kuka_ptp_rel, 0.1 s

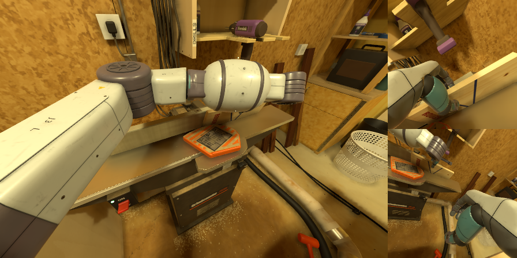R joints 135 124 -70 141 97 -77 19, 367 -503 1035, 0 -1 -100, 100 0 0, 50, tips 21 23 154, 30 93 155, 6 94 154. L joints 128 -2 -93 86 37 -108 106, 808 -217 943, 34 16 -93, -83 -41 -37, 32, tips 22 -32 153, 30 -84 154, 6 -84 155. Torso joints 303. Base. Head 0 40. Camera 257 -1 1262, 77 0 -64, 0 -100 0

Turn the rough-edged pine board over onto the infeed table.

R: PTP_REL {A1 0.05, A2 0.03, A3 0.02, A4 -0.14, A5 0.10, A6 -0.02, A7 -0.15}
L: PTP_REL {A1 -0.13, A2 0.66, A3 1.86, A4 -1.69, A5 2.80, A6 1.72, A7 -1.87}
L: GRIP(31.7)
SET_torso({t1 -1.0})
